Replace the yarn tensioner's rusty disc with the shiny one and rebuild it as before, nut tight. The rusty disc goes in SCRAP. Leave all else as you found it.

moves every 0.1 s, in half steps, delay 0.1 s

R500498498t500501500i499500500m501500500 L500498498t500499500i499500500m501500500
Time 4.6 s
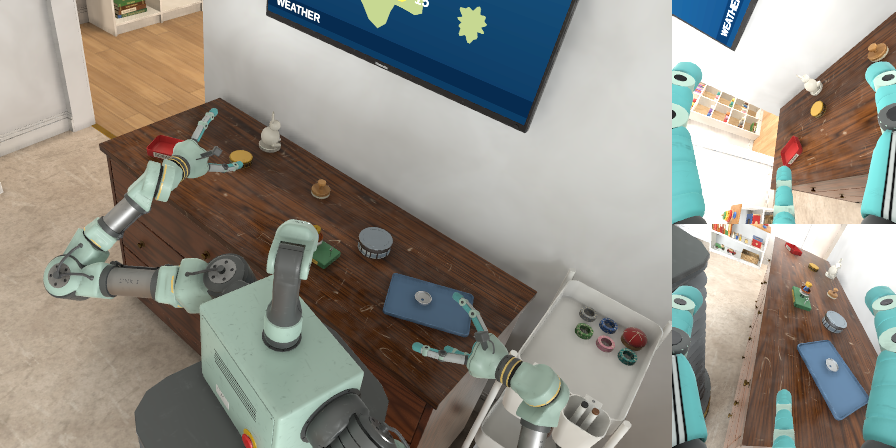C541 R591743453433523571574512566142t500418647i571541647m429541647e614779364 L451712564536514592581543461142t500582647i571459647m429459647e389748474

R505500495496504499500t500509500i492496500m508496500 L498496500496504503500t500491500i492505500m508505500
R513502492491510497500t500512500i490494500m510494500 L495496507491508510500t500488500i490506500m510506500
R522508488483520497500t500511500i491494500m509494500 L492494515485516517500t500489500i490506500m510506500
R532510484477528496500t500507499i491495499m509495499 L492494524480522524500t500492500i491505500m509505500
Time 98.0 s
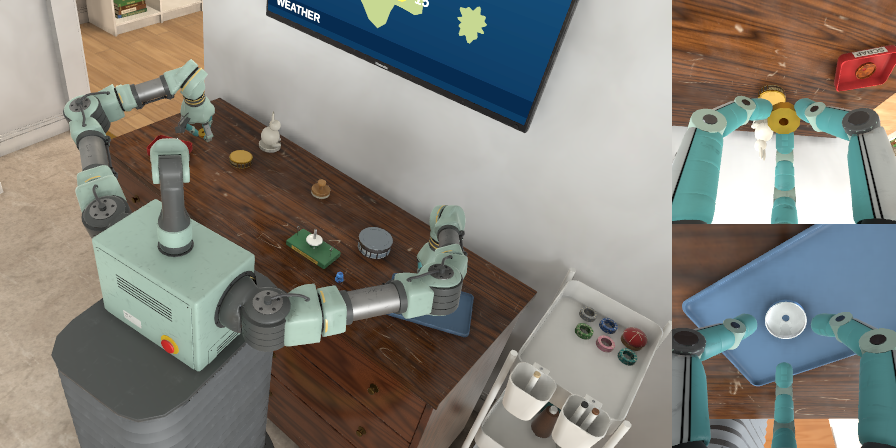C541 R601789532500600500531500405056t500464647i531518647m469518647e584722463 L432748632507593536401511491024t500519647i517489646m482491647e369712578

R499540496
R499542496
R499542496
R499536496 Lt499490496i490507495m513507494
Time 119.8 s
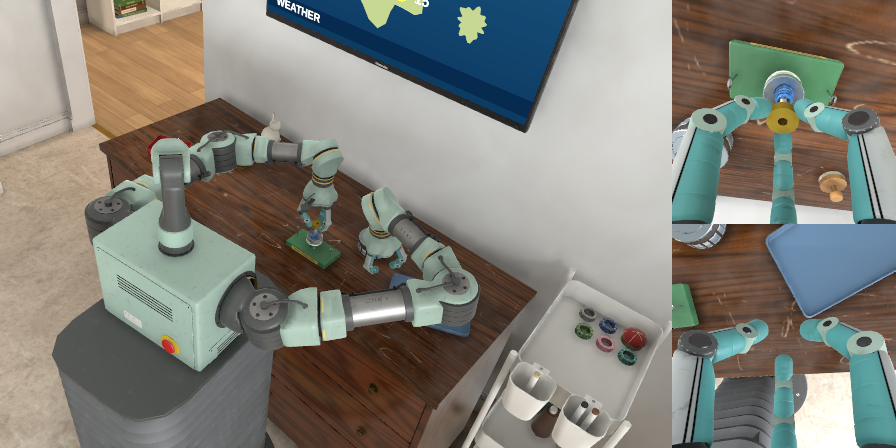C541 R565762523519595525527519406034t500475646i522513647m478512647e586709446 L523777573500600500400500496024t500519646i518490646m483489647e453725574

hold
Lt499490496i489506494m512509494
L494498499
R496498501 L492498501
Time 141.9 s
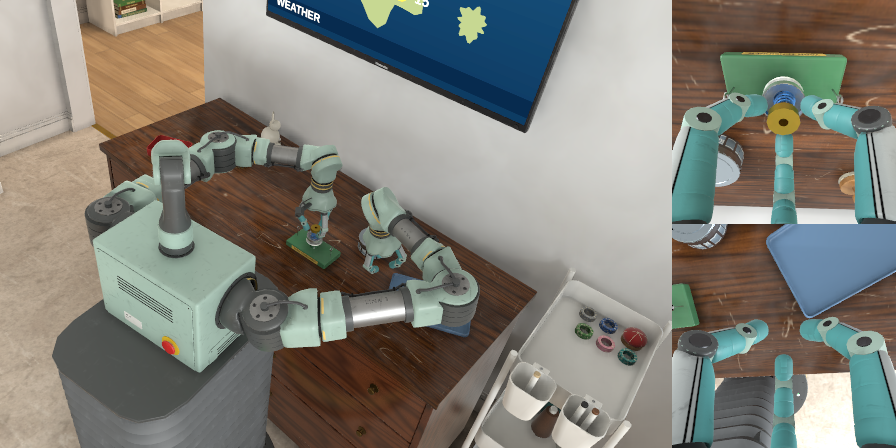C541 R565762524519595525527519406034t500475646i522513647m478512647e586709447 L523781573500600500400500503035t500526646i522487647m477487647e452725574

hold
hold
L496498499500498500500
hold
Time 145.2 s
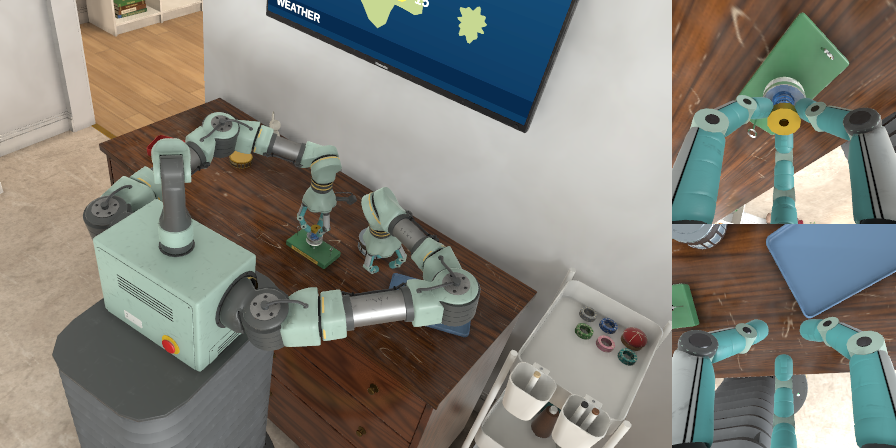C541 R565763524519595525527519406034t500475646i522513647m478512647e586709447 L523782573500600500544500410024t500520647i517490647m483490647e453711572

L496496499500650500500
L498498498500650500500
L498498498500650500500
L498496498500642500500
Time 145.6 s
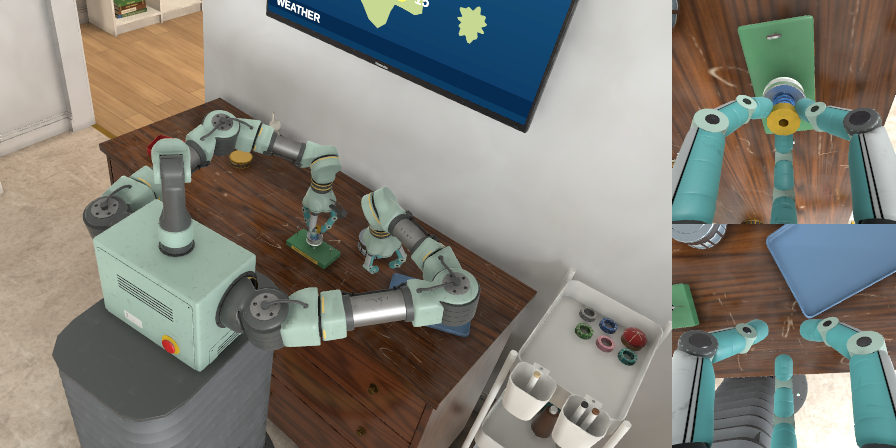C541 R565763524519595525527519406034t500475646i522513647m478512647e586709447 L523782573500600500462500407024t500520646i518490647m483490647e453709572

L496496501500604500500
L496496501500560500500
hold
hold
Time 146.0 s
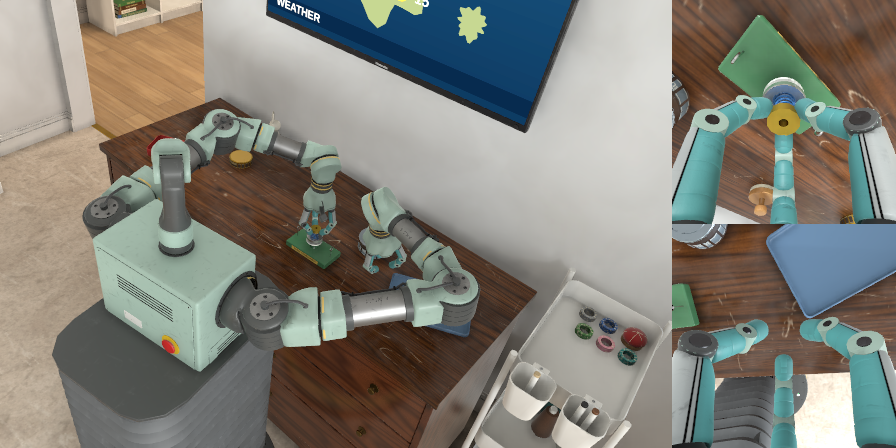C541 R565763524519595525527519406034t500475646i522513647m478512647e586709447 L523782573500600500419500441024t500520646i517490647m483490647e453708571

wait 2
Lt500495498i492505497m508504497
L498496498502494500500t500499500i499500500m500500501
L498496498502458500500t500501500i501499500m499499500
L498498498500414500500t500503500i502499500m498499500
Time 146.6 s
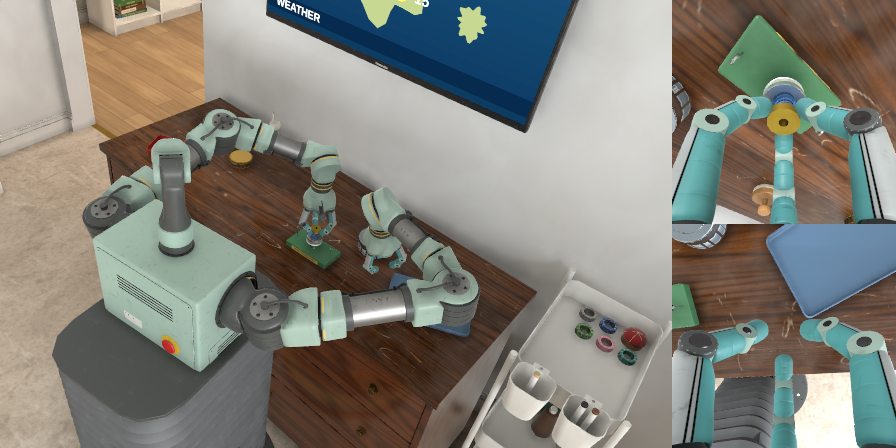C541 R565763524519595525527519406034t500475646i522513647m478512647e586709447 L523782573500600500419500442025t500520647i518490648m482490647e453708571

L496498499500380500500t500503499i503498499m497498499
L496498499500364500500t500504499i504497499m496498499
L496498499500362500500t500503500i503498499
L498498498500360498500
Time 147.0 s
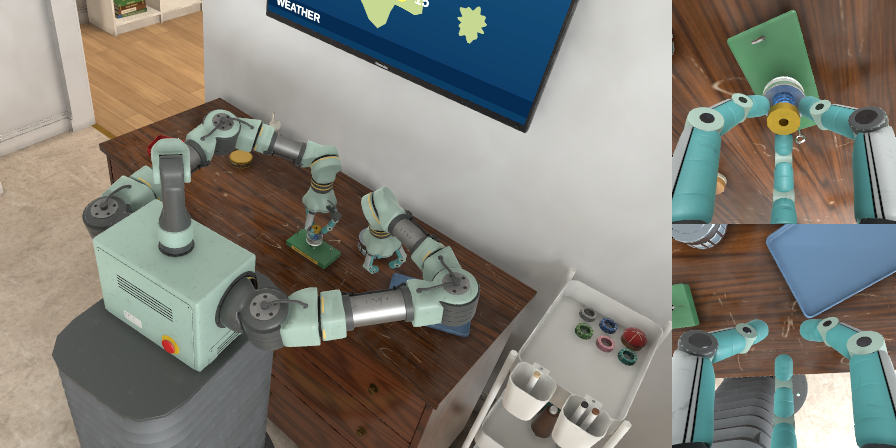C541 R565763524519595525527519406034t500475646i522513647m478512647e586709447 L523782573500600500460500408032t500524646i521488647m479488647e453708571

L498498498500360498500m499500500e501520504
L498498498500360498500
L496498499500360500500i499500500
L496498499500360500500
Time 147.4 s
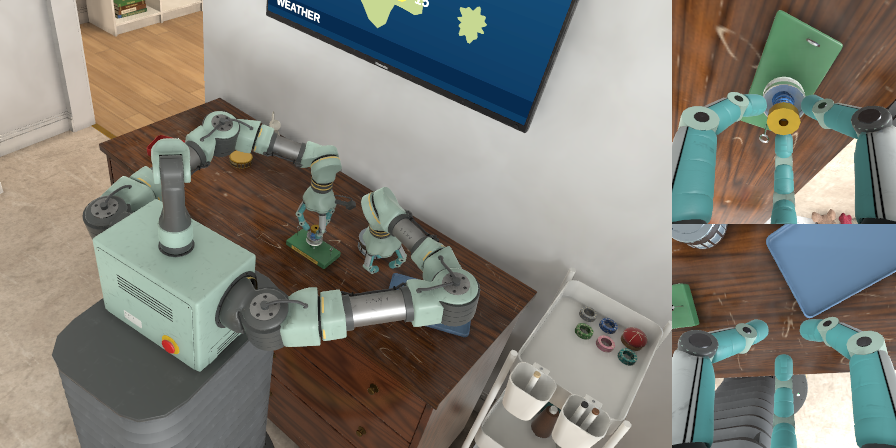C541 R565762524519595525527519406034t500475646i522513647m478512647e586709447 L523782573500600500537500407036t500526647i523487647m477487647e453710572

L498496500500360500500
L498496498500360498500
L498496498500360498500
L496498499500360500500
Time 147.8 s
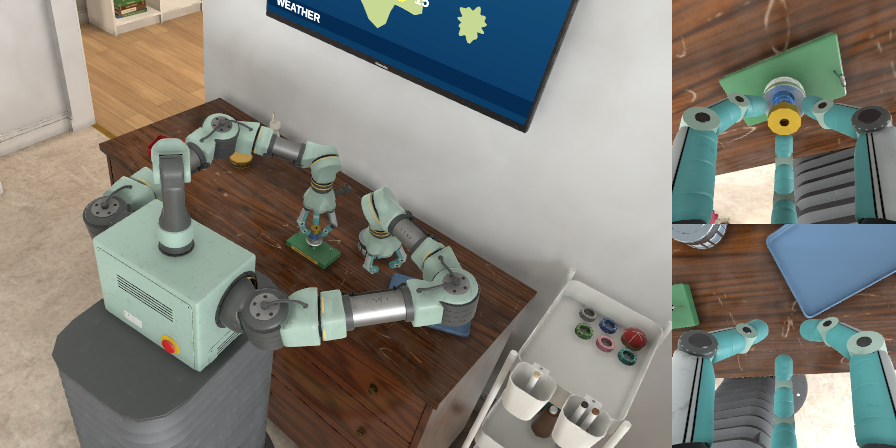C541 R565763524519595525527519406034t500475646i522513647m478512647e586709447 L523782573500600500591500460036t500526647i522487646m477487647e453712572

L496498499500360500500
L498498498500360500500
L498498498500360500500e502526502
L498498498500360500500
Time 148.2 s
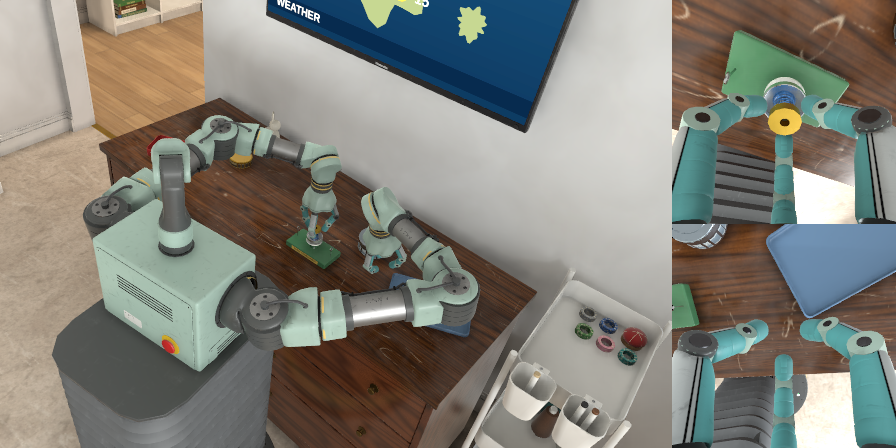C541 R565763524519595525527519406034t500475646i522513647m478512647e586709447 L523782573500600500593500536036t500526647i522487646m477487647e452714573

L496498501500358500500
L496498501500358500500
L496496501500360500500
L498498498500360500500
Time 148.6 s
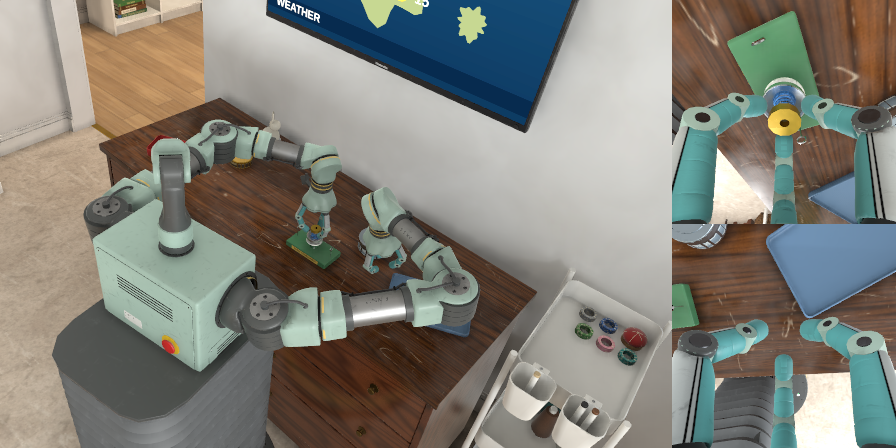C541 R565763524519595525527519406034t500475646i522513647m478512647e586709447 L523782573500600500541500591036t500526647i522487646m477487647e452717573

L498498498500360500500
L498498498502360500500
L498498498502360500500
L498498498500360498500
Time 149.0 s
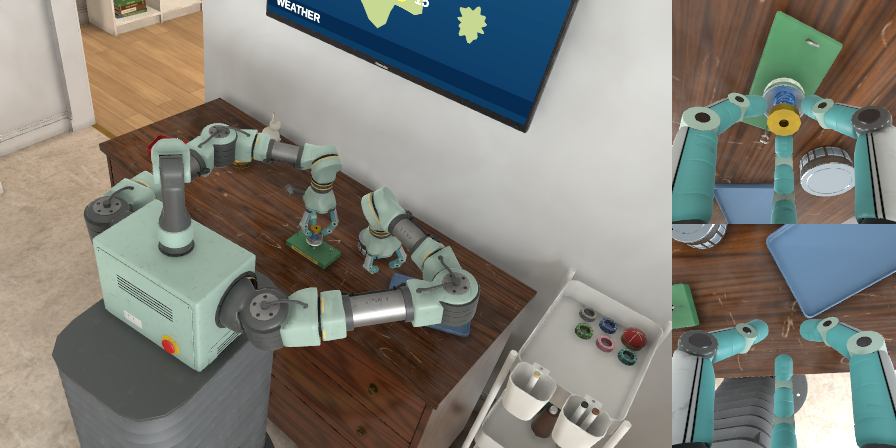C541 R565762524519595525527519406034t500475646i522513647m478512647e586709447 L523782573500600500464500593036t500526647i522487646m477487647e452720574

L498496498500360498500
L496496499500360498500
L496498499500360500500
L496498499500366500500
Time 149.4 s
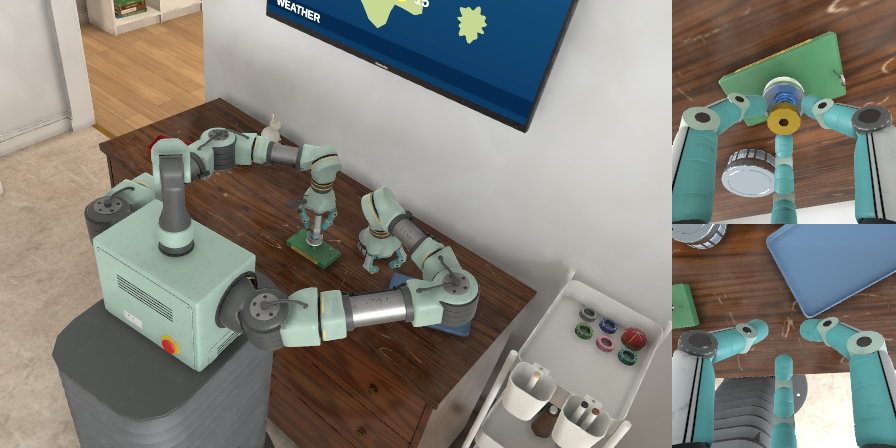C541 R565763524519595525527519406034t500475646i522513647m478512647e586709447 L523782573500600500409500541036t500526647i522487646m477487647e452723574

L498498498500402500500
hold
hold
hold
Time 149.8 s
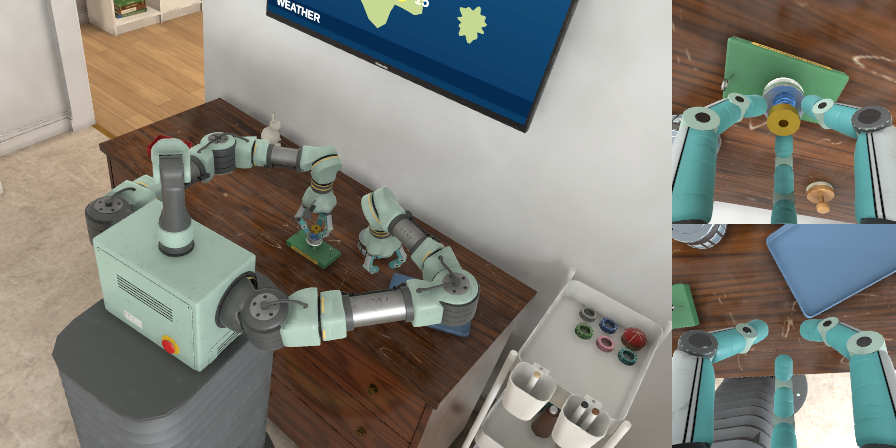C541 R565763524519595525527519406034t500475646i522513647m478512647e586709447 L523782573500600500402500482036t500526647i522487646m477487647e452726574

hold
Lt500496500i497502500m504502500
Lt500495500i496503500
L496496501500502500500t500495500i496503500m504502500
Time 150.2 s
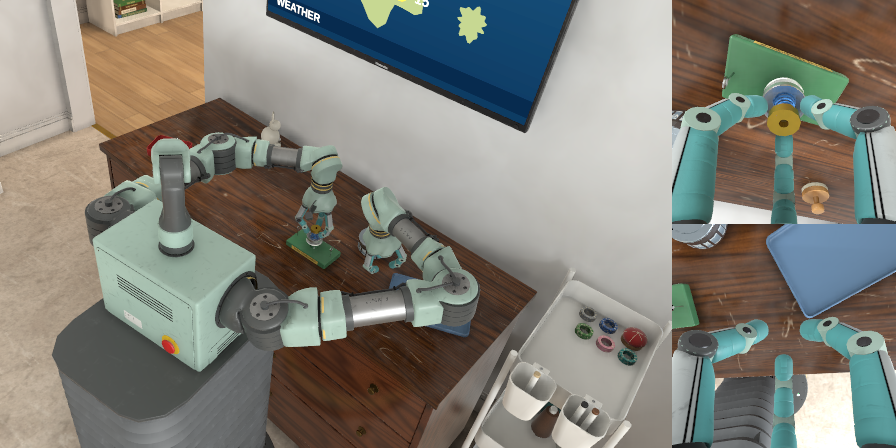C541 R565763524519595525527519406034t500475646i522513647m478512647e586709447 L523782573500600500402500480032t500524647i521488647m479488647e452726574

L496496501500510500500t500495500i496502500m504503500
L496496501500548500500t500499500i496502500m501500500
L498498498500592500500t500497499i495503498m505503498e502492498
L498498498500628500500t500493497i490506495m510506495
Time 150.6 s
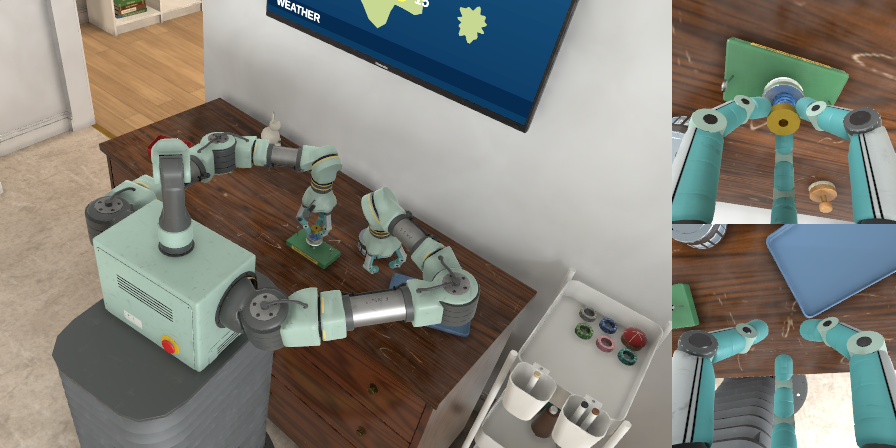C541 R565763524519595525527519406034t500475646i522513647m478512647e586709447 L523782573500600500400500493027t500521647i518489647m481489647e452726574

L496498499500644500500t500492496i491507494m510505495
L496498499500650500500
L496496499500650500500i492507496
L498496498500650500500i492508496m510504496
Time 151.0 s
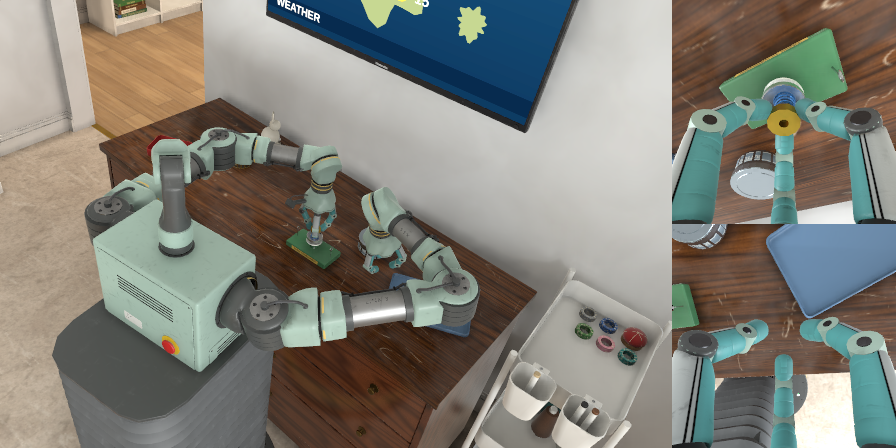C541 R565763524519595525527519406034t500475646i522513647m478512647e586709447 L523782573500600500424500565024t500520646i517489646m482490646e452723574

L498496498500650500500t500492497i491508495m511504495
L498496498500650500500i491509495m512505495
L496496499500650500500t500491496i490509494
L496496499500650500500t500490495i489509493m512506494
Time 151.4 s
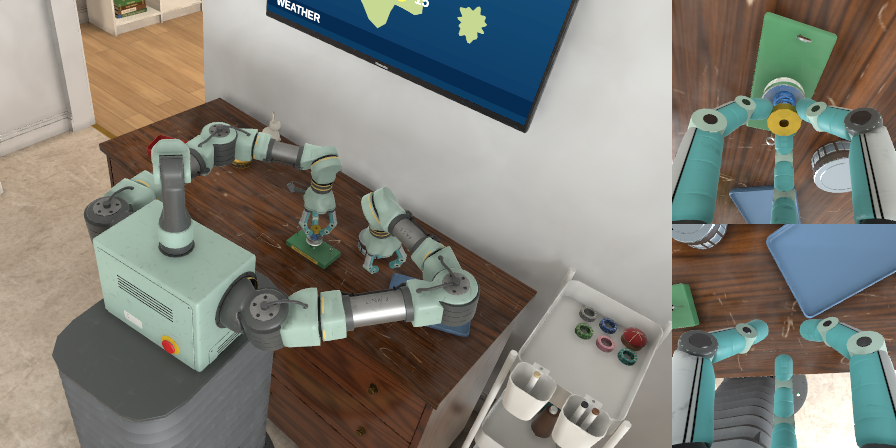C541 R565762524519595525527519406034t500475646i522513647m478512647e586709447 L523782573500600500498500600024t500520646i517490646m483490646e452719574

L496496499500650500500i488509493
L496496499500652500500i489509494
L496496499500650500500
L498496498500650500500
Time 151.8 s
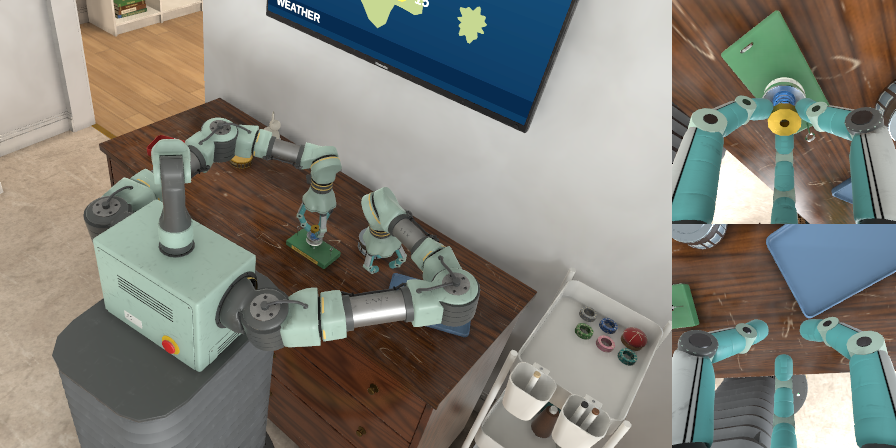C541 R565763524519595525527519406034t500475646i522513647m478512647e586709447 L523782573500600500573500568024t500520646i517490646m483490646e452715573

L498496498500650500500
L498496500502652500500
L498496498502652500500
L498496498500650500500
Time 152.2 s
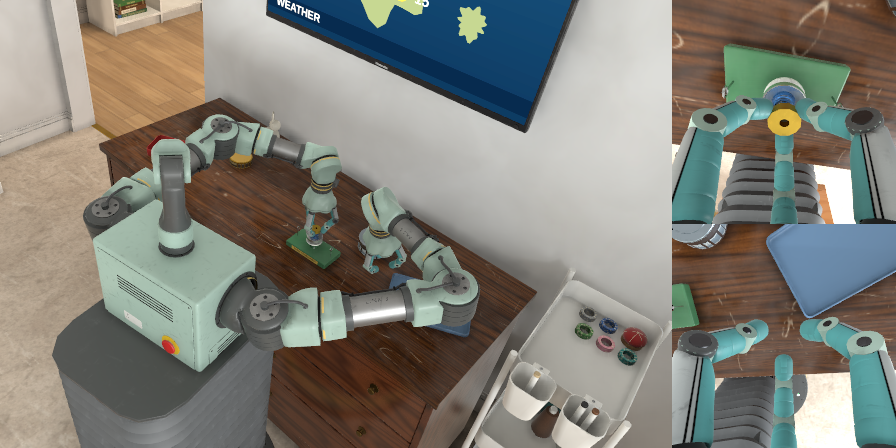C541 R565763524519595525527519406034t500475646i522513647m478512647e586709447 L523782573500600500600500492024t500520646i517490646m483490646e453713572

L496496499500644500500
L496496499500618500500
L496496499500590500500
L496496499500566500500
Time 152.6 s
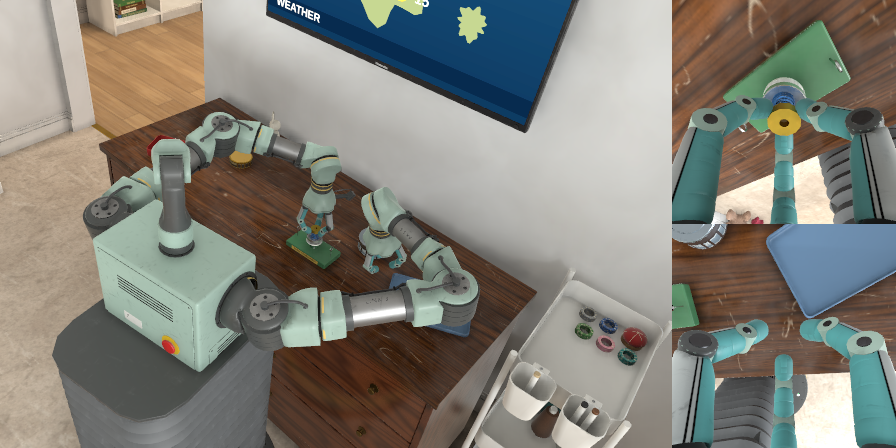C541 R565763524519595525527519406034t500475646i522513647m478512647e586709447 L523782573500600500567500425024t500520646i517490646m483490646e453710572

L498496498500554500500
L498496498500550500500
L498496498500554500500
L496496499500580500500
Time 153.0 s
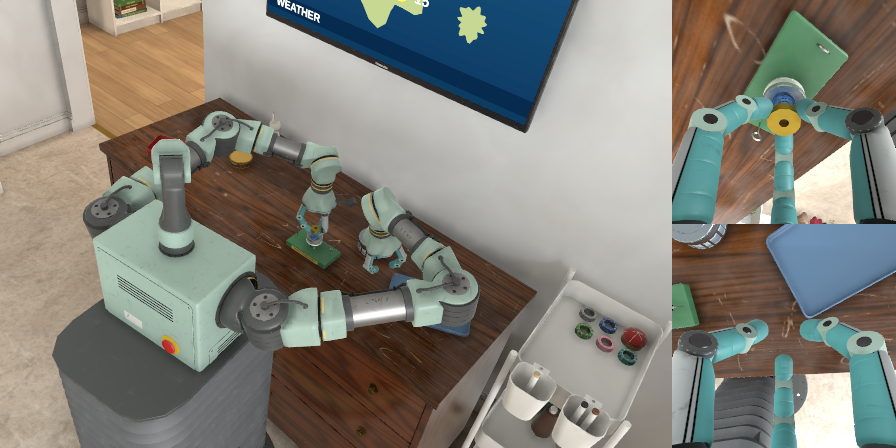C541 R565763524519595525527519406034t500475646i522513647m478512647e586709447 L523782573500600500540500408024t500520646i517490646m483490646e453710572

L496496499500610500500
L496496499500636500500
L498496498500646500500t500490496i488510493
L498496498500650500500
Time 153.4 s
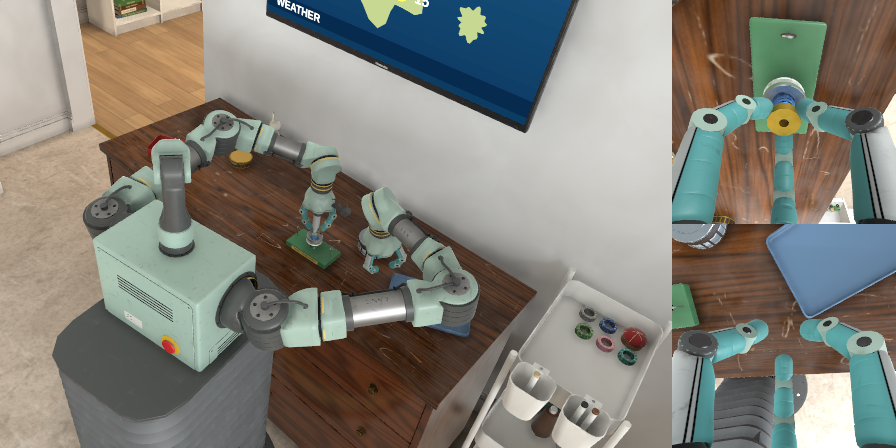C541 R565763524519595525527519406034t500475646i522513647m478512647e586709447 L523782573500600500481500402024t500520646i518490646m483490646e453709571

L496496499500642500500
L496496499500604500500
L496496499500558500500
L496496499500522500500
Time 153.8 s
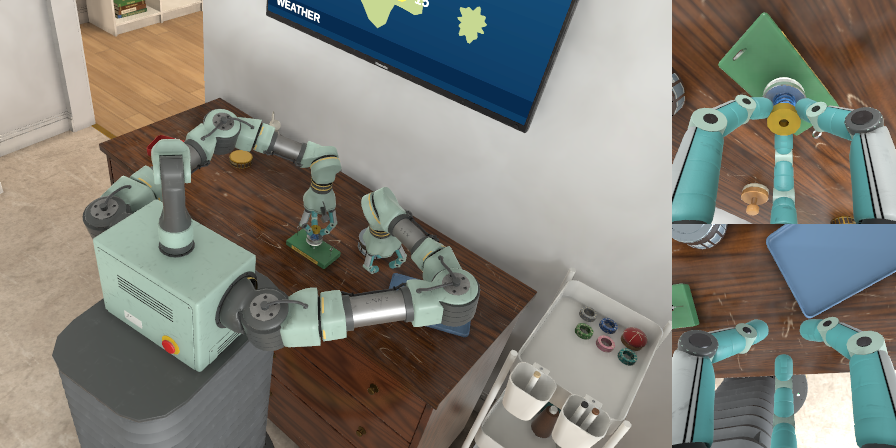C541 R565763524519595525527519406034t500475646i522513647m478512647e586709447 L523782573500600500421500439024t500520646i518491646m483490646e453708571

hold
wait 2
Lt500495498i494505497m506503498
L496496499500494500500t500501500i499500500m500501500
L496496499500458500500t500502500i501499500m499499500e504512501
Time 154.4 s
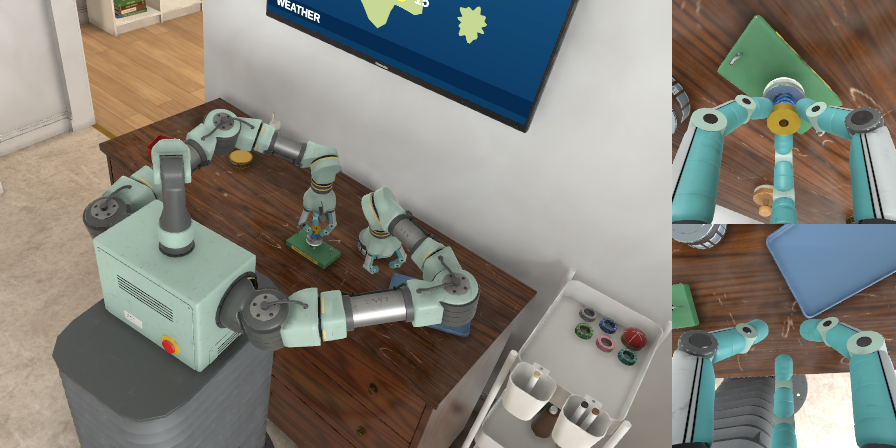C541 R565763524519595525527519406034t500475646i522513647m478512647e586709447 L523782573500600500418500443024t500520646i518490646m483490646e453707571

L498496498500416500500t500503500i502499500m498499500
L498498498500380500500t500503500i502499500m498499500
L498498498500364500500t500502500
L496498501500360500500i502499500
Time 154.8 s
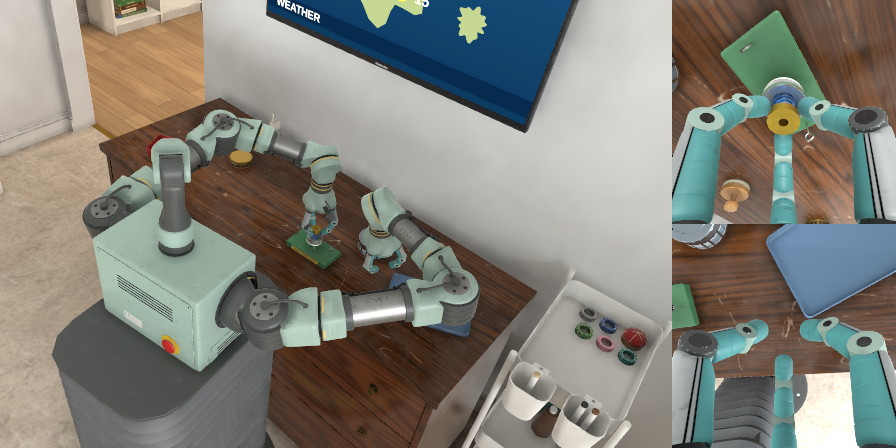C541 R565762524519595525527519406034t500475646i522513647m478512647e586709447 L523782573500600500443500418030t500523646i520489647m481488646e453708571

L496496501500360500500t500501500m498499500
L496496501502360498500i501499500
L498498498502360498500
L498498498502360498500m499500500
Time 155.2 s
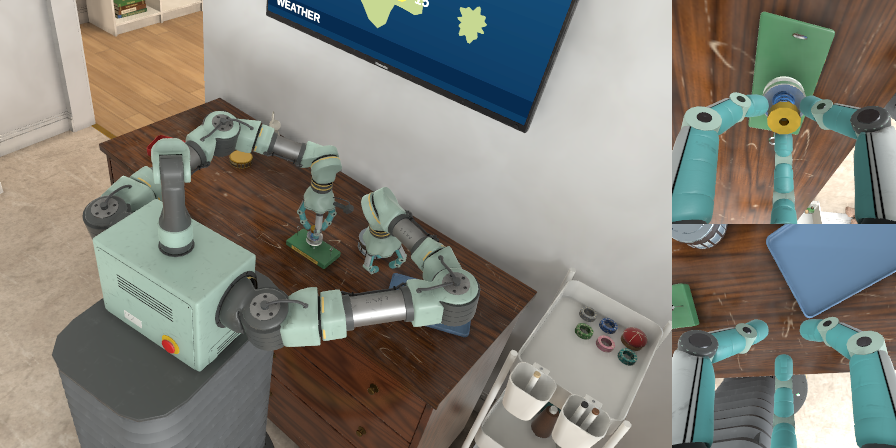C541 R565763524519595525527519406034t500475646i522513647m478512647e586709447 L523782573500600500517500401034t500525646i522488647m479487646e453709572

L498498498500360500500t500501500m499500500
L498498498498360500500
L498498498500360500500e502524502
L498498498500360498500
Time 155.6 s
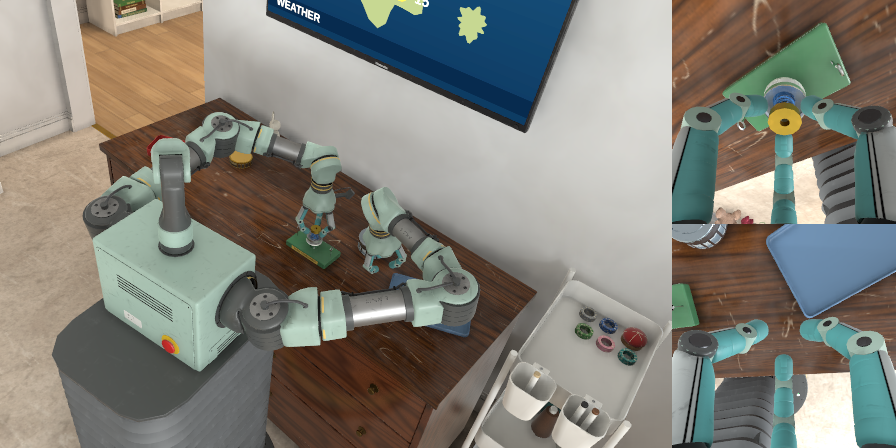C541 R565763524519595525527519406034t500475646i522513647m478512647e586709447 L523782573500600500581500442035t500526646i522488647m478487646e453711572

L496498499500360498500
L496498499500360498500
L496496499500360500500
L498496498500360500500
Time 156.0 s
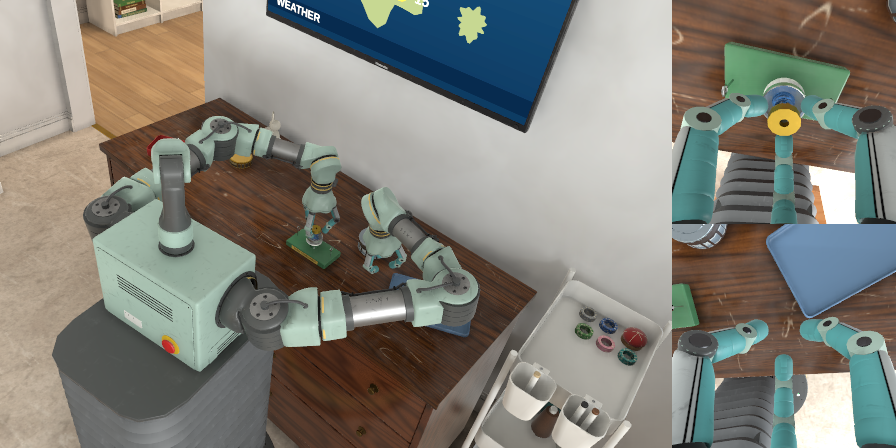C541 R565763524519595525527519406034t500475646i522513647m478512647e586709447 L523782573501600500599499516035t500526646i522488647m478487646e452714573

L498496498500360500500
L498498498500360500500
L496498499500360500500
L496498501500360500500
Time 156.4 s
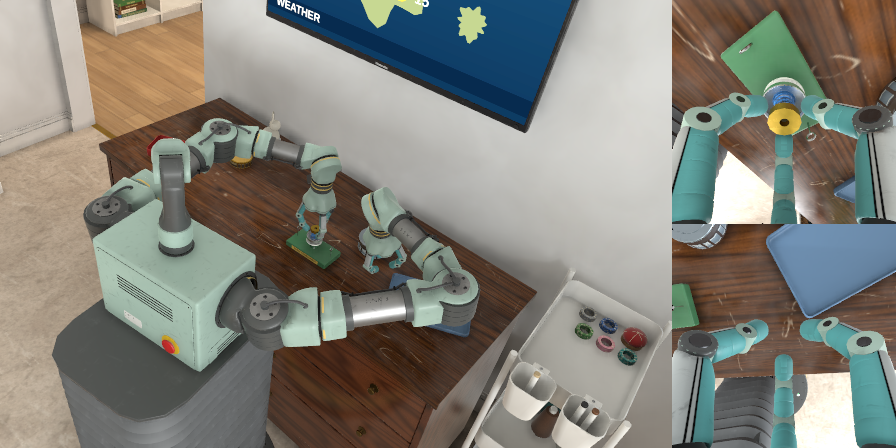C541 R565763524519595525527519406034t500475646i522513647m478512647e586709447 L523782573500600500559500581035t500526646i522488647m478487646e452716573

L496498499500360500500
L498498498500360498500
L498498498500360498500
L498496498500360498500
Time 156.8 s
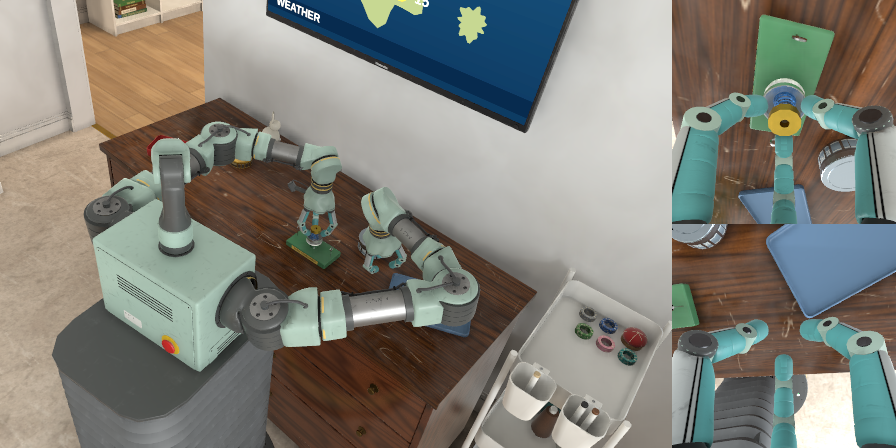C541 R565763524519595525527519406034t500475646i522513647m478512647e586709447 L523782573500600500485500599035t500526646i522488647m478487646e452719574

L496498501500360500500
L498498498500360500500
L498498498500358500500
L498498498500360500500e506532499
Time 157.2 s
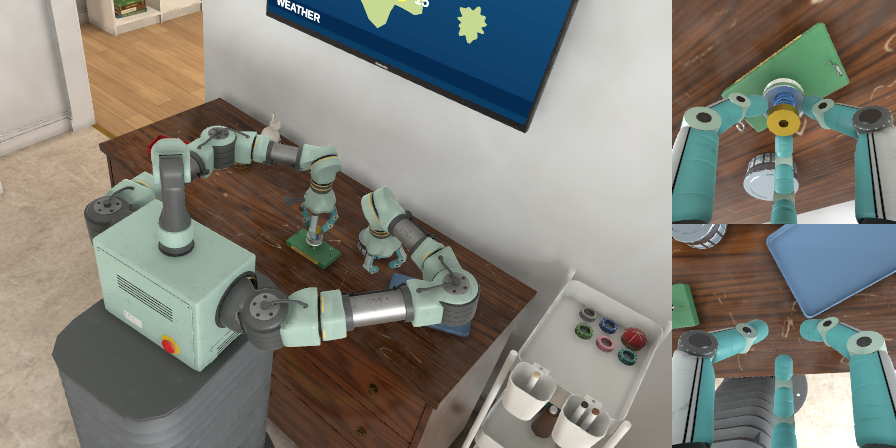C541 R565763524519595525527519406034t500475646i522513647m478512647e586709447 L523782573500600500420500559035t500526646i522488647m478487646e452722574

L498498498500366500500
L496498501500404500500
L496498499500446500500
hold
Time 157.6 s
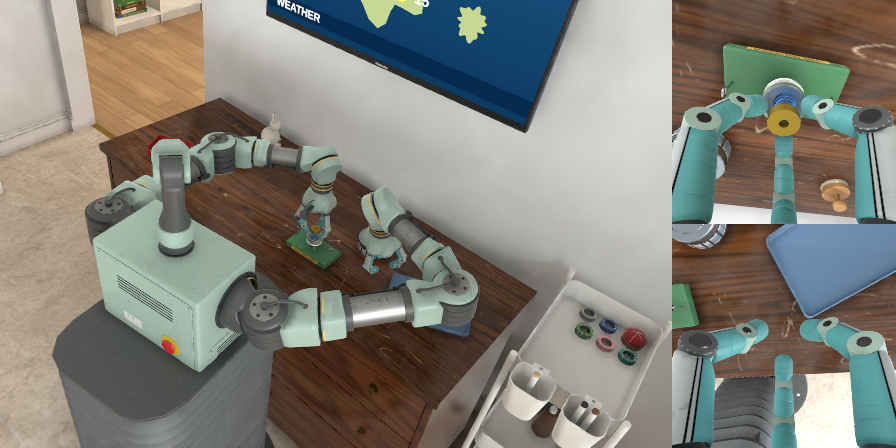C541 R565763524519595525527519406034t500475646i522513647m478512647e586709447 L523782573500600500401500490035t500526646i522488647m478487646e452726574

hold
L498496498
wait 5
Lt500496500i495502500m504502500
hold
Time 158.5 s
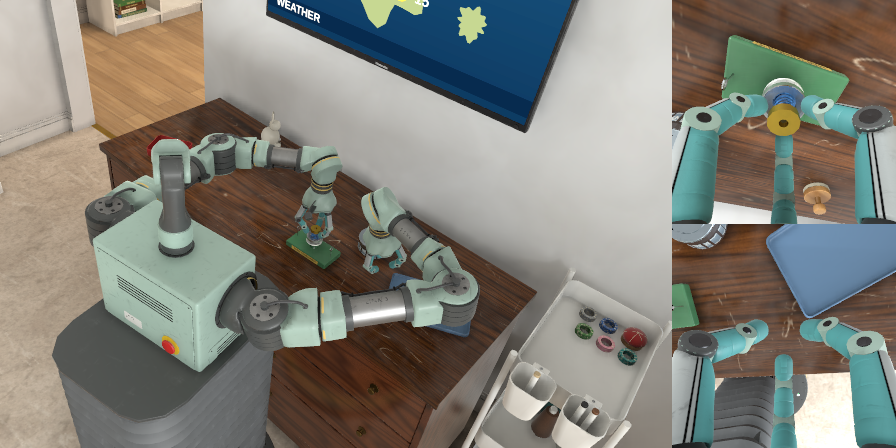C541 R565763524519595525527519406034t500475646i522513647m478512647e586709447 L523782573500600500402500482035t500526646i522488647m478487646e452727574

Lt500496501i495503500m504502500
L498498498500508498500t500496501i495503500m504503500
L498498498500544500500t500496500i500500499m500501500
L498498498500586500500t500497499i495503498m504502499
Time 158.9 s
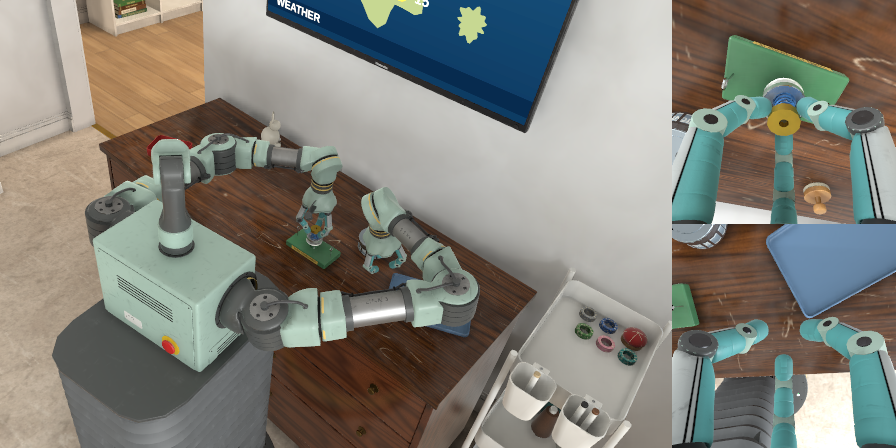C541 R565763524519595525527519406034t500475646i522513647m478512647e586709447 L523782572500600500402500482027t500521647i518490647m481489647e452727574

L498498500500620500500t500491496i488508494m512506494
L498498500500636500500t500488494i484510491m517508491
L498498500500640500500i486509492m516507492
L498496500500640500500
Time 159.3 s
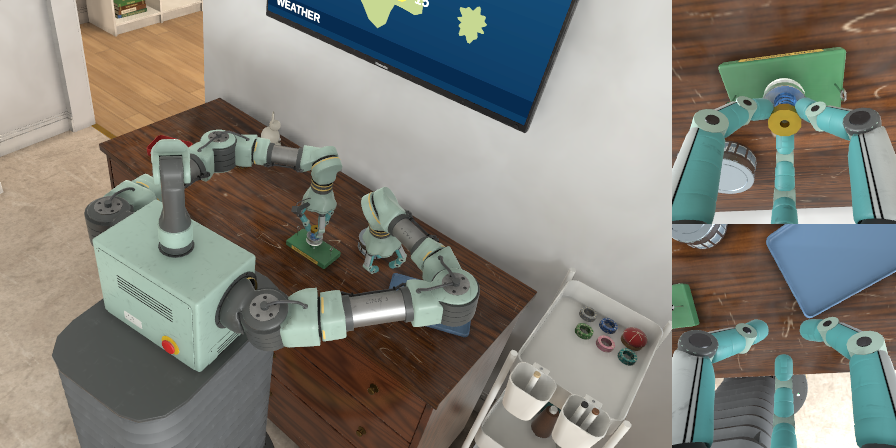C541 R565762524519595525527519406034t500475646i522513647m478512647e586709447 L523782572500600500407500536024t500520647i516490646m482491646e452724574

L498496498500640500500i485510492m516507493
L498496498500640500500
L498496498500640500500
L498496498500640500500m516507492
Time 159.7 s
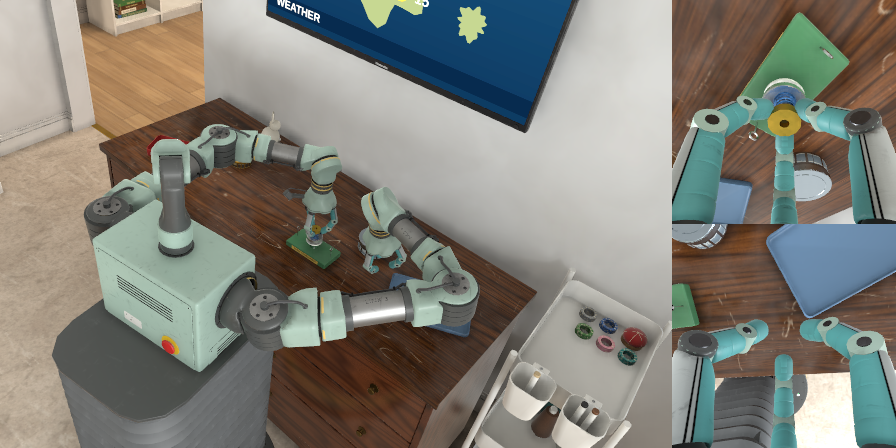C541 R565763524519595525527519406034t500475646i522513647m478512647e586709447 L523782573500600500459500591023t500520646i517490646m482490646e452720574

L498496498500640500500
L498496498500640500500i486508493m515506493
L498496498500640500500
L498496498500638500500
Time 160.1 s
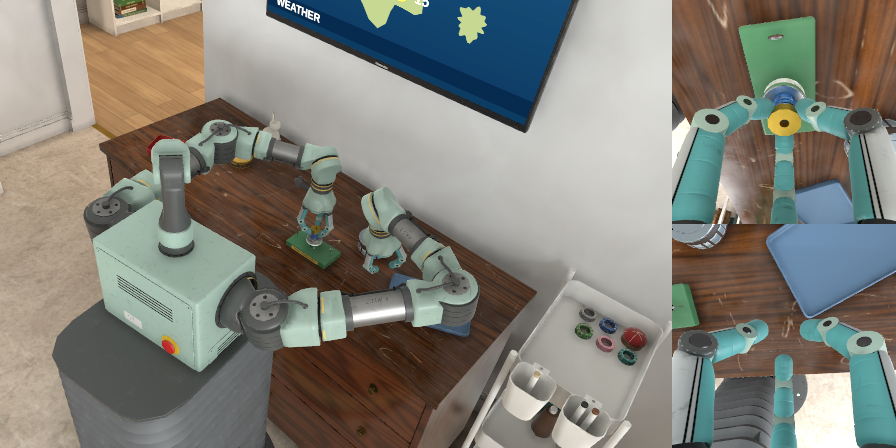C541 R565763524519595525527519406034t500475646i522513647m478512647e586709447 L523783573500600500535500594023t500520646i517491646m482490646e452716573

L498496498500624500500
L498496498500608500500
L498496498500594500500
L497496496500584500500t500488494i484511491m517507491
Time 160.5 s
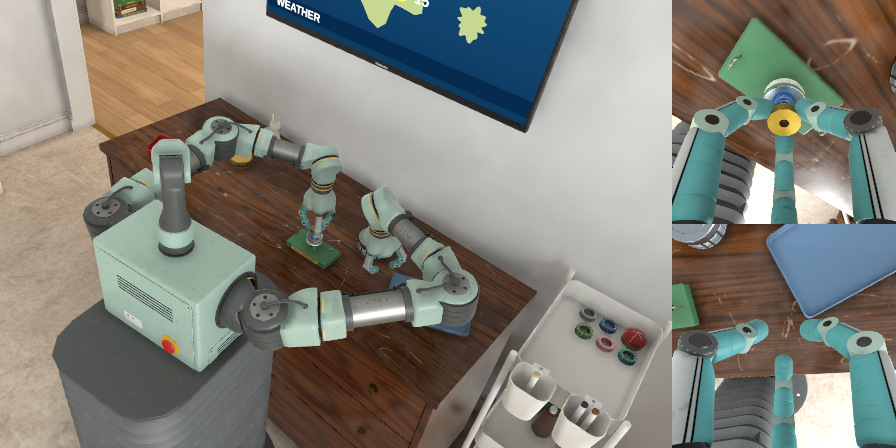C541 R565763524519595525527519406034t500475646i522513647m478512647e586709447 L523783573500600500588500548023t500520646i517490647m482490646e453714573

L497496496500568500500t500489495i486510492m515506493
L497496496500552498500t500488494i484511491m517506491
L497496496500538498500t500486493i482512489m519507490
L497496496500532500500t500485493i480514488m521508489
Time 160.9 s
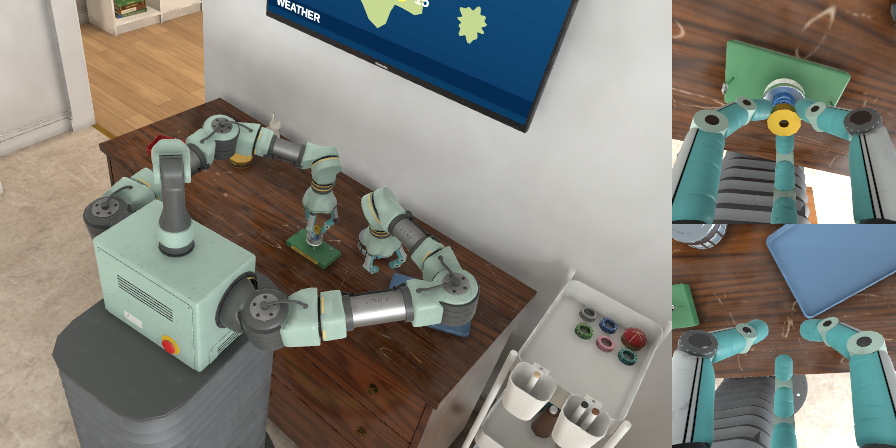C541 R565763524519595525527519406034t500475646i522513647m478512647e586709447 L523783573500600501600500508023t500520646i516489647m482491646e453713572

L497496496500528500500i481515488
L498496498500496500500m522508489
hold
hold
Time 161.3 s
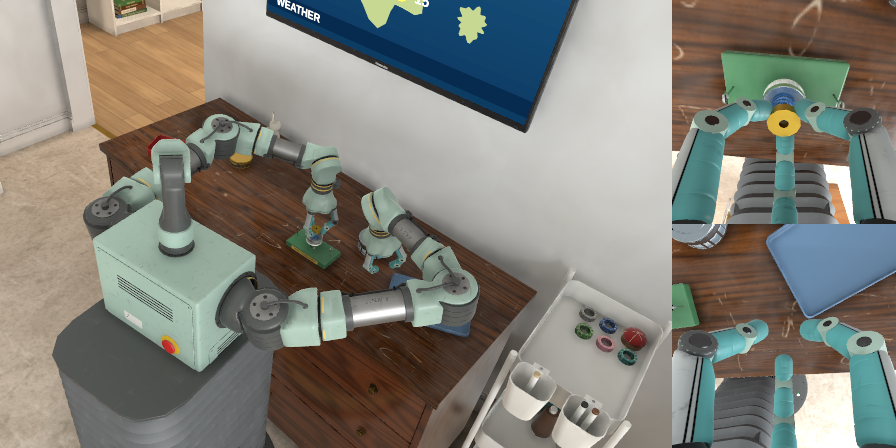C541 R565763524519595525527519406034t500475646i522513647m478512647e586709446 L523783573500600501600500494023t500519646i516489646m482491646e453712572

hold
hold
L498496498500510500500
L498496498500522500500
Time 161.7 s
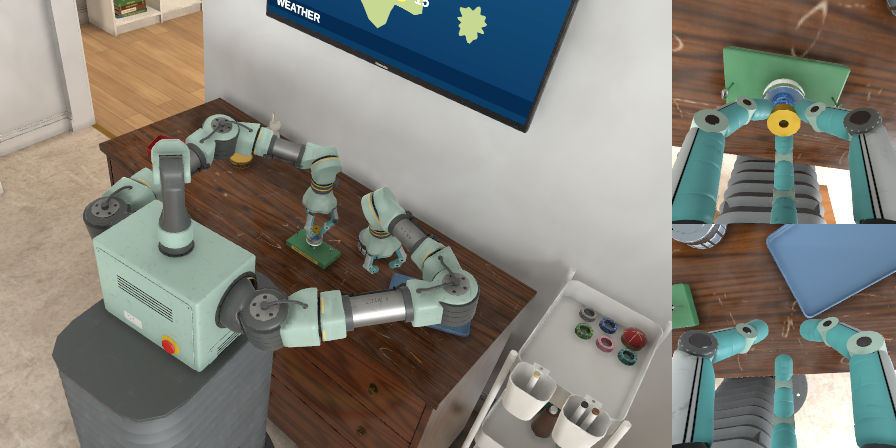C541 R565762524519595525527519406034t500475646i522513647m478512647e586709446 L523783573500600501600500501023t500519646i517490646m482490646e453712572

L498496498500534500500
L498496498500538498500m522507488
L496496499500538498500
L496496499500536500500
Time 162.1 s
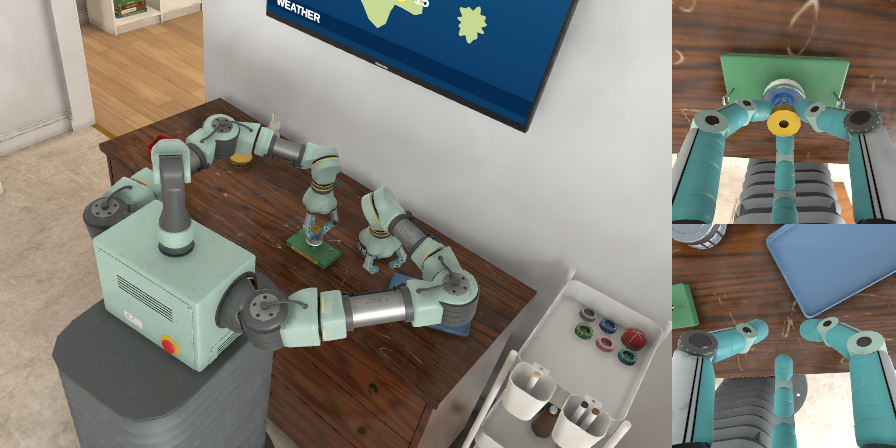C541 R565763524519595525527519406034t500475646i522513647m478512647e586709446 L523783573500600501599500487023t500519646i516489646m482491646e453712572

L496496499500526500500i482516488m523506488
hold
hold
hold
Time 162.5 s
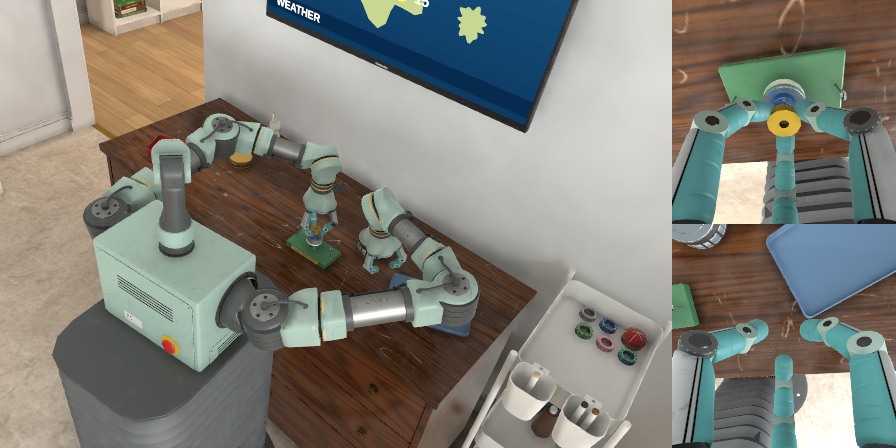C541 R565763524519595525527519406034t500475646i522513647m478512647e586709446 L523783573500600500596500471023t500519646i515489646m482491646e453712572

Li483517488m524505488
hold
Lt500492497i491509495m512503495
L498496498500504500500t500499500i499500500m500501500
Lt500501500i501499500m499499500
Lt500502500i502499500m498498500
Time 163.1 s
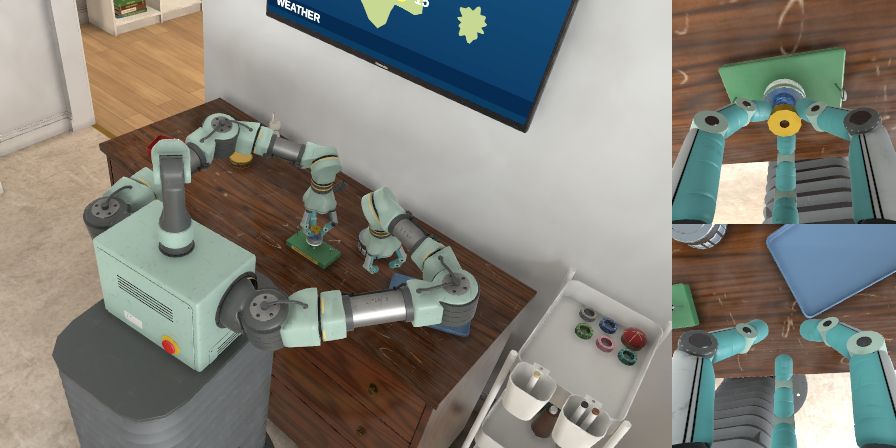C541 R565762524519595525527519406034t500475646i522513647m478512647e586709447 L523782573500600500596500471026t500521647i516488647m480491647e453712572

Lt500504499i503499499m498497499
L496498499500502500500t500508500i509497500m494495500
L496486499t500516500i516493499m488491500
L496464499502502498500t500518500i518492500m485490500
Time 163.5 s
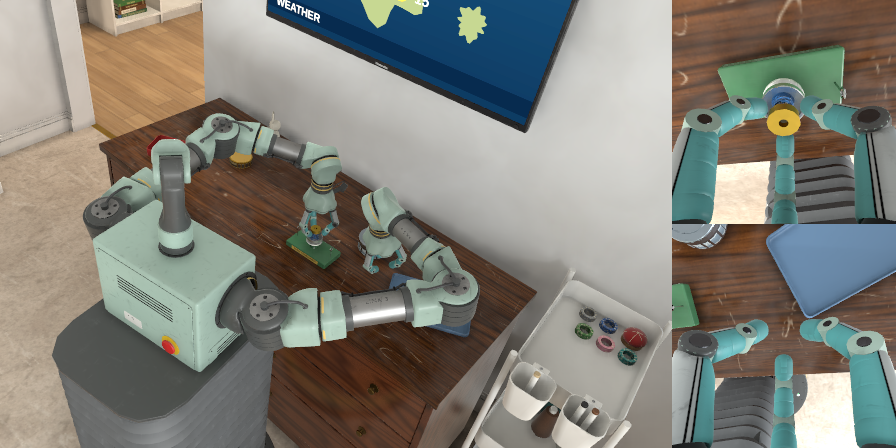C541 R565762524519595525527519406034t500475646i522513647m478512647e586709447 L523782573500600500595500469038t500527646i522485647m476487646e453711572

L491442497505500493500i512494500m489493500
L484426491511500482500t500506500
L471426483518500473500
L455436473524500463500i501500500
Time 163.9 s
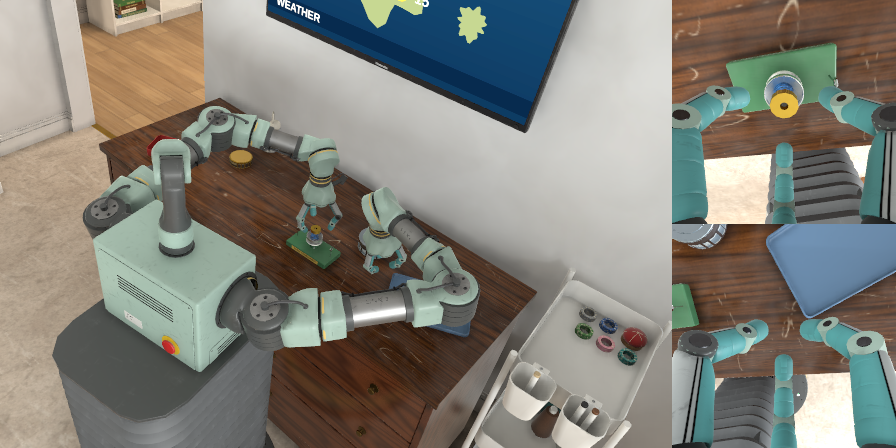C541 R565763524519595525527519406034t500475646i522513647m478512647e586709447 L522774572505600504595496469069t500543646i536478647m463479646e450707573

L436446460524498463500
L418452445519498466500
L404452435512498476500
L397452430504500489500
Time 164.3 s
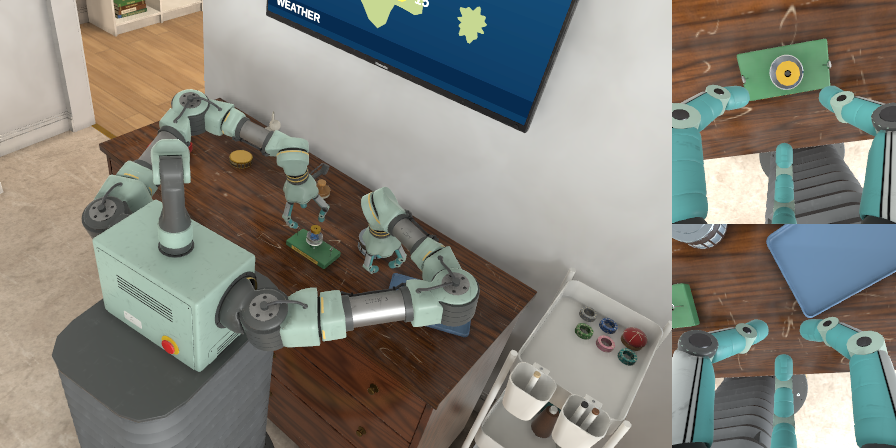C541 R565762524519595525527519406034t500475646i522513647m478512647e586709447 L513765566525595517593481468069t500543646i537479647m463479646e434700578

L402458435
L420464447498500502500
L443476463
hold
